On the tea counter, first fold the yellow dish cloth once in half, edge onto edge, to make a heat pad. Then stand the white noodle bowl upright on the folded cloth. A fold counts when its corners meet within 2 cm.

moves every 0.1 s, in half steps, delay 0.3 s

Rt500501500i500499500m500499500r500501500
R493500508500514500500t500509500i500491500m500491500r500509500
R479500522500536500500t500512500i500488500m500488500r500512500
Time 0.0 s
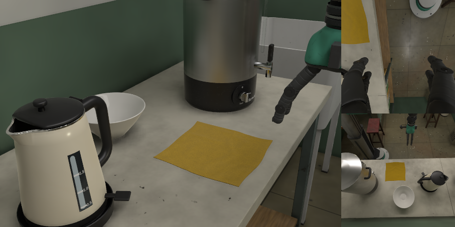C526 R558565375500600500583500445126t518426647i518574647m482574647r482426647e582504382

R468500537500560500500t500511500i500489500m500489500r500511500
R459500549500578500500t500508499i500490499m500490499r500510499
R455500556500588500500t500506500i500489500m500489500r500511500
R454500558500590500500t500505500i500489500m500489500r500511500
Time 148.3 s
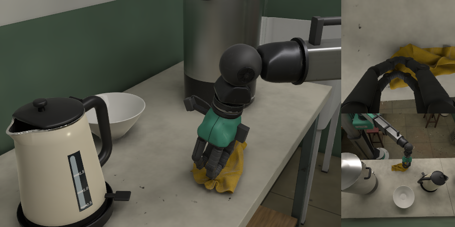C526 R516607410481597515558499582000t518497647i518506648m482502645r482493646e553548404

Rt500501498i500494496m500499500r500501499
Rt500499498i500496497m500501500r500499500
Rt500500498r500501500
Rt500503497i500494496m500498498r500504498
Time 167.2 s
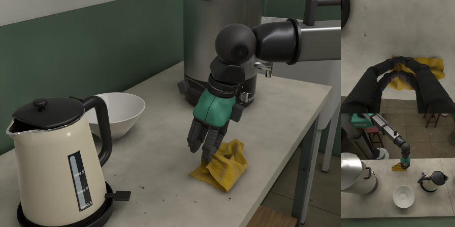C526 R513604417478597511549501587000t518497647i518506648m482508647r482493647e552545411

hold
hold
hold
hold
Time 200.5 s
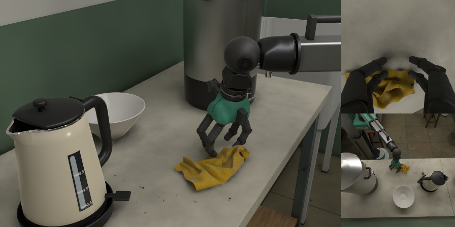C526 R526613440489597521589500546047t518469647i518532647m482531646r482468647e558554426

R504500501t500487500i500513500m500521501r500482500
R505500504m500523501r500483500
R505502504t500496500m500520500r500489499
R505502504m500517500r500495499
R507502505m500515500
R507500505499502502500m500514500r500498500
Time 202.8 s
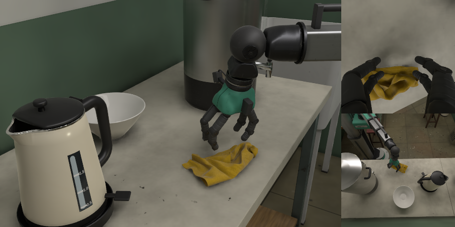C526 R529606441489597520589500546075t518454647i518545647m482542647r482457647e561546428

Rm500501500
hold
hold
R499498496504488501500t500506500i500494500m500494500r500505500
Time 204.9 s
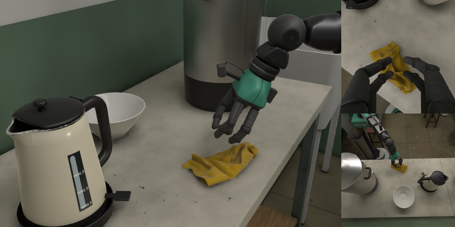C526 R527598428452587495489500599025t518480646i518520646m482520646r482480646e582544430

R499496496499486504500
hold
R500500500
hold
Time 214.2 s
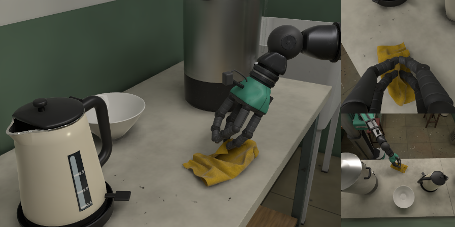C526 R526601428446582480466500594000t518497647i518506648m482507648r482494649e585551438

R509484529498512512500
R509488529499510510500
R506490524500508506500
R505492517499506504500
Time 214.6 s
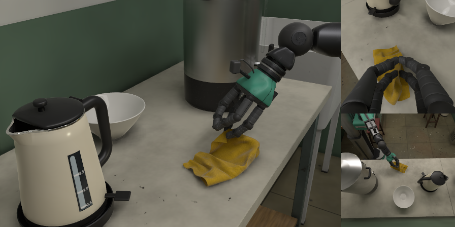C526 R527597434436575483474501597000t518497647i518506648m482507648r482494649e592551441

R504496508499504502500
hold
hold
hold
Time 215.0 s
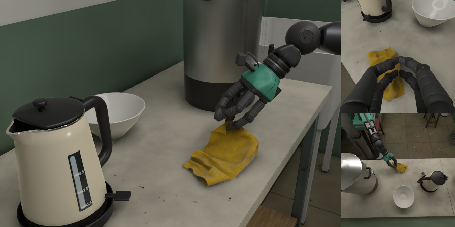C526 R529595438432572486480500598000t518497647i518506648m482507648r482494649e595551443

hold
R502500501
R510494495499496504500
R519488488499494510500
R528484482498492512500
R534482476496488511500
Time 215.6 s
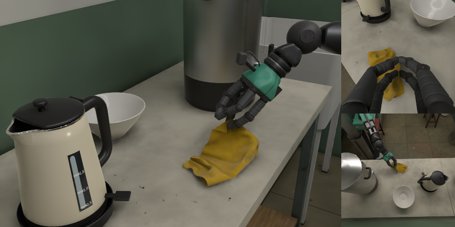C526 R529595438432572486480500598000t518497647i518506648m482507648r482494649e596551443

R537484475497486508500
R537490473498486506500
R536496470499486504500
R535500468500486500500
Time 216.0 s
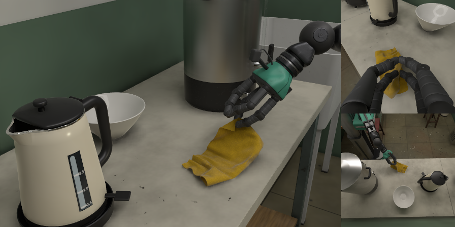C526 R535591434427565479472500596000t518497647i518506648m482507648r482494649e606551442

R535502468501486498500
R534502470501486498500
R527502473501488498500
R517502481501492498500
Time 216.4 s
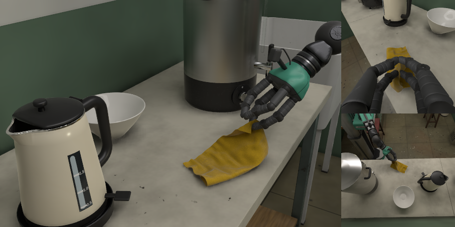C526 R543591427429564471463500593000t518497647i518506648m482507648r482494649e612551440

R510502491501496498500
hold
hold
hold
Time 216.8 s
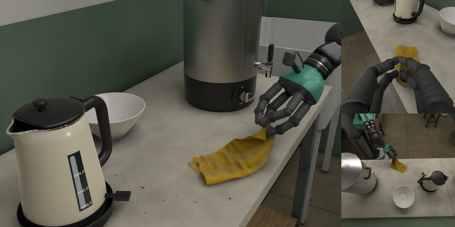C526 R549591422432565466456500590000t518497647i518506648m482507648r482494649e615551439

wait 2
R497506503502500494500
R495516507505500491500
R492522512507500487500
R490526516508500484500
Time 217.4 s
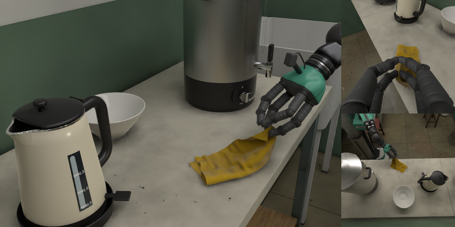C526 R549592422432566466456500590000t518497647i518506648m482507648r482494649e615551439

R489528517509500482500
R489526517509500480500
R489526519509500480500
R486524521509500482500
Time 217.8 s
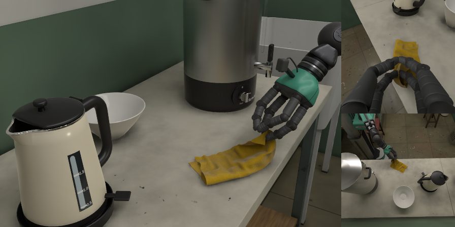C526 R547597425440574470455500590000t518497647i518506648m482507648r482494649e608551440

R489520517507500486500
R493514513506500489500
hold
R499502502
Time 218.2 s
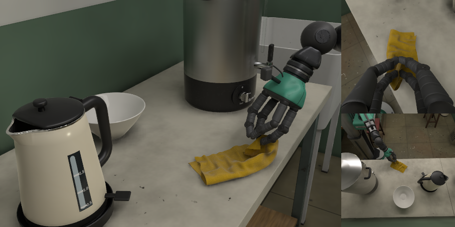C526 R545602429451583475455500590000t518497647i518506648m482507648r482494649e599551441

hold
hold
hold
hold
R500502500500502500500
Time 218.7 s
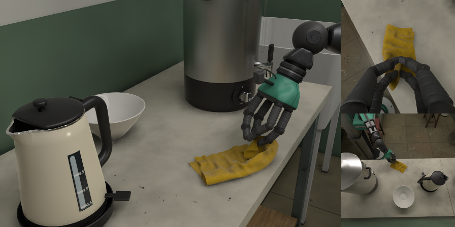C526 R544603431454586477455500590000t518497647i518506648m482507648r482494649e598551441

R499502502500512500500
R499500504500526500500
R499500504501538498500
R498502506501546498500
R498502506499548497500
R497502508499550497500
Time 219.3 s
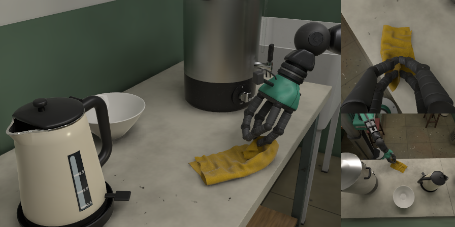C526 R544604431451586483468500595000t518497647i518506648m482507648r482494649e599551437

R497502508501550496500
R498504506499550496500
R500504506499550497500
R499504508499550497500
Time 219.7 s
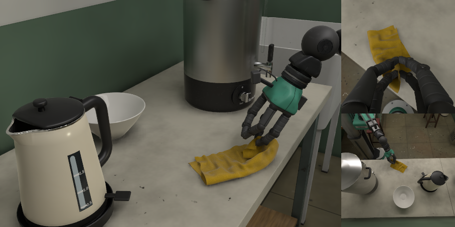C526 R544604433450587502504500600000t518497647i518506648m482507648r482494649e599551430

R500504506497550497500
R500504506498550495500
R500504506498550495500
R500504506497550497500
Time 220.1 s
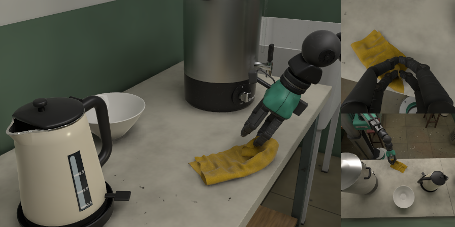C526 R544605435456588519541501591000t518497647i518506648m482507648r482494649e595551423

R500504506495550496500
R500506506495548496500
R501506504495540496500
R501504503497528497500
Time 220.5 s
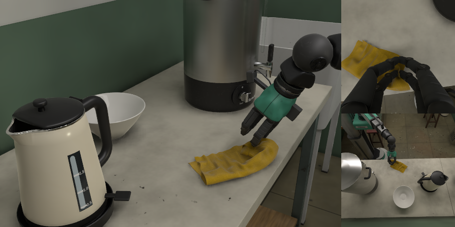C526 R544606437468590531572501570000t518497647i518506648m482507648r482494649e587551419

R501500503499514497500
hold
R500500500
hold
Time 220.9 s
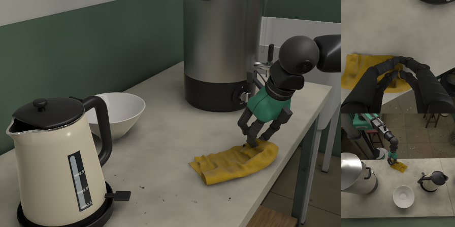C526 R545607438479591536587501549000t518497647i518506648m482507648r482494649e582551417

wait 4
R498502506498500499500
R494502511
R490506516494500498500
R489508517491500497500
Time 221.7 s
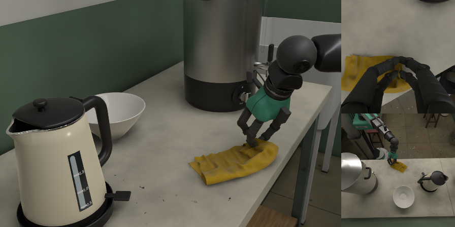C526 R544607439480592535588500548000t518497647i518506648m482507648r482494649e582551418

R489512519487500493500
R489512517484500490500
R491510514484500490500
R492508510487500493500
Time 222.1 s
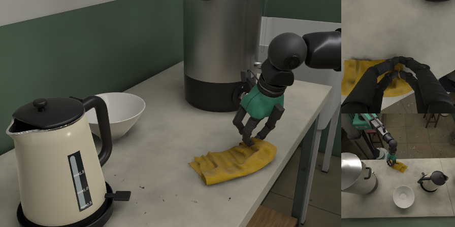C526 R542609442483594529588501548000t518497647i518506648m482507648r482494649e578551424

hold
R499502502498500499500
hold
hold
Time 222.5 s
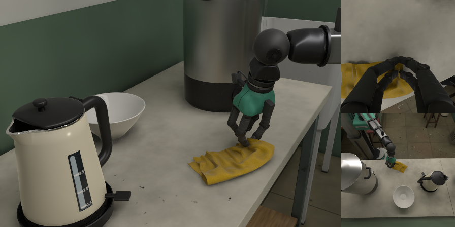C526 R541611444488597520588501548000t518497647i518506648m482507648r482494649e573551430

hold
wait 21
R499500504
R495500507
R495500509
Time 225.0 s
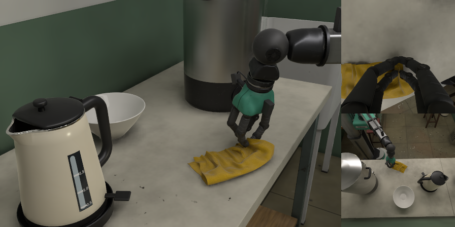C526 R541611444488597520588501548000t518497647i518506648m482507648r482494649e573551430

R495500509
hold
hold
hold
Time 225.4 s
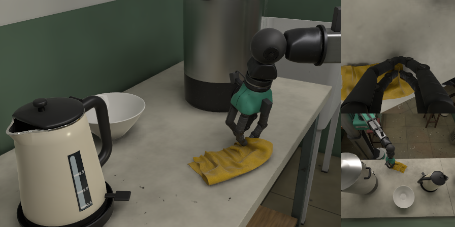C526 R540611446488597520588501548000t518497647i518506648m482507648r482494649e572551432

Rm500461473
Rt500518489i500470481m500470481r500532479
Rt500500496i500492493m500491493r500509492
Rt500486499i500510498m500509498r500490497
Rt500486500i500513499m500512499r500487498
Rm500514501r500486500
Rm500508501r500492501
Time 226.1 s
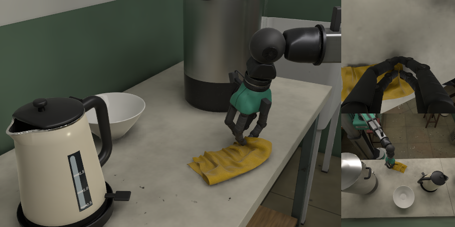C526 R540611446488597520588501548000t518494646i518506646m482507646r482493647e572551432

Rm500502501
Rr500501500
Rm500499500r500501500
hold
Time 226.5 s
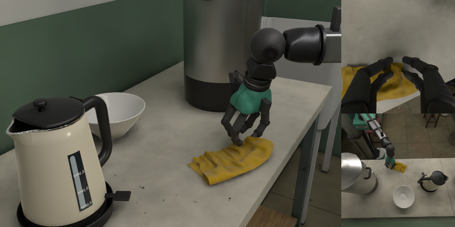C526 R540611446488597520588501548021t518481646i518518646m482520647r482480647e572551432

hold
R500496500
R500484500e499482502
R500468500e500468500
R500456500e500460500
R500454500e500456500
R500462500e499462502
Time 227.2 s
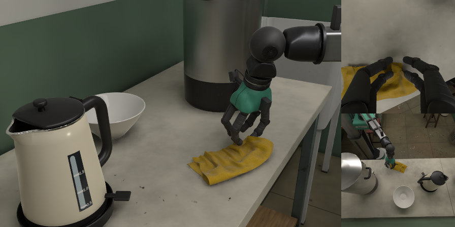C526 R540609446488597520588501548021t518481646i518519646m482519647r482481646e572548432

R500478500e499478502
hold
hold
hold
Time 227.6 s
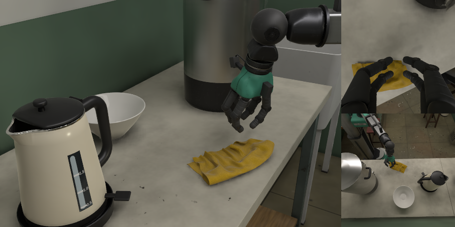C526 R540600446488597520588501548021t518481646i518519646m482519647r482481646e572540432

hold
R498498495502484501500t500499500i500501500m500501500r500499500
R495496490506468502500
R495496485507452505500
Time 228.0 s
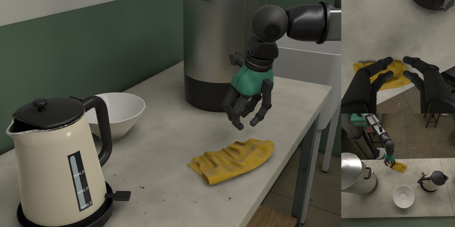C526 R540600446488597520588501548021t518481646i518519646m482519647r482481646e572540432

R493494485506442506500i500501500
R493494483506438506500
R494494481506438508500
R496494482506438508500
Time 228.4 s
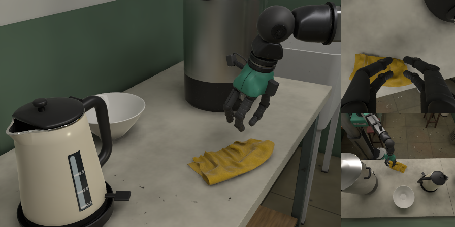C526 R538599443478596519567500574023t518480646i518519646m482520647r482480647e577540430

R497494484504440508500
R498494487502450507500
R499496491500464506500
R499498496501482504500
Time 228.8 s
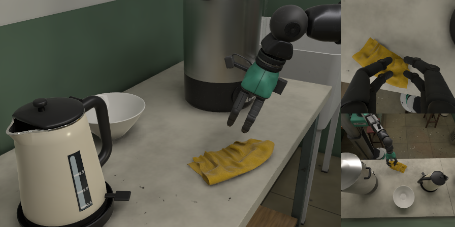C526 R537597439466594510526500597024t518480646i518520646m482520647r482480647e583540432

hold
R500500500
hold
hold
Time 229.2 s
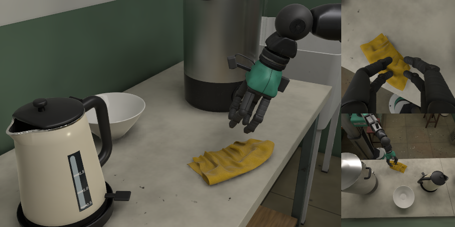C526 R537597437462592504510500600024t518480646i518520646m482520647r482480647e585540433

R500510500e497510501
R500526500e497526501
R500542500e496538501
R500548500e496544501
R500544500e498542499
R500530500e500530500
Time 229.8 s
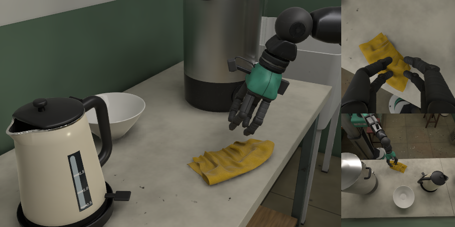C526 R537600437462592504510500600024t518480646i518520646m482520647r482480647e585545433

hold
hold
hold
R500500500
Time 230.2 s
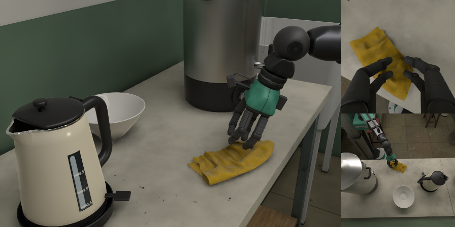C526 R537608437462592504510500599024t518480646i518520646m482520647r482480647e585552433

R500502500
R500504500
R500506500
R500508500
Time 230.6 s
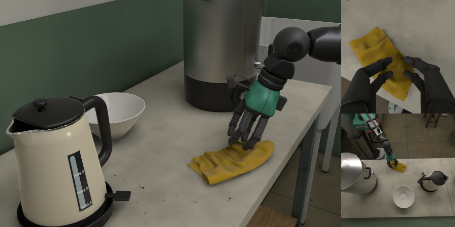C526 R537608437462592504510500599024t518480646i518520646m482520647r482480647e585552433

R500508500
R500508500
R500508500
R500510500
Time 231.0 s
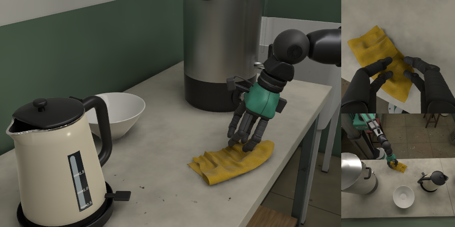C526 R537610437462592504510500599024t518480646i518520646m482520647r482480647e585553433

R500510500
R500508500
R500506500
R500504500
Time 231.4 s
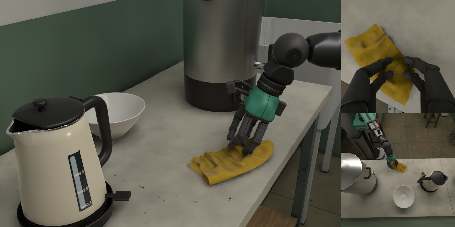C526 R537612437462592504510500599024t518480646i518520646m482520647r482480647e585555433

R500504500
hold
Rm500501501
R498500499500500500500m500502501
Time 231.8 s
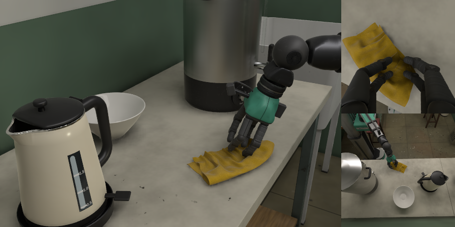C526 R537613438462592504510500599024t518480646i518520646m482519646r482480647e585556433

hold
Rm500502502
Rm500503502
hold
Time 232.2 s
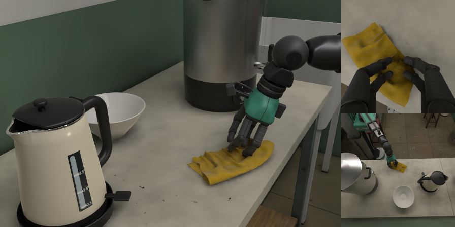C526 R537613438462592505510499600024t518480646i518520646m482519646r482480646e585556433

R499502502t500492500i500508500m500512501r500491500
R499502504496500499500t500489500i500511500m500517501r500486500
R498502506t500490500m500520502r500485500
R500502506m500520502r500487500
R500502506m500518502r500490500
R499502508m500517503r500493501
R499502508m500516503
